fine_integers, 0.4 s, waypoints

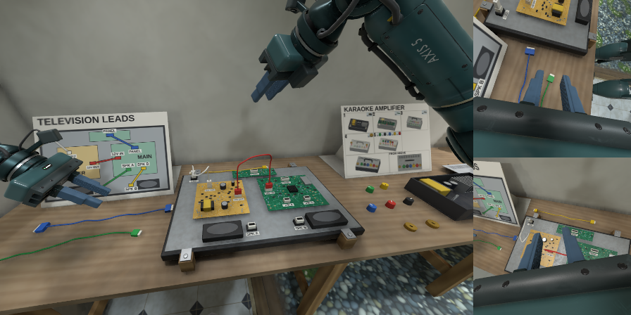R 490 -121 353, 64 33 -69, 45 -89 0, 33. L 435 278 141, 3 -71 -70, -100 -4 0, 28. Base. Camera 119 -12 412, 86 -11 -51, -13 -99 0
48988,-12128,35299,-26592,-6389,-11297,3286,43467,27804,14051,17899,-17298,7531,2822,0,0,0

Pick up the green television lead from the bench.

48986,-12085,35292,-26603,-6391,-11301,3286,43078,39368,9028,17492,-17676,7343,2822,-1,7,1
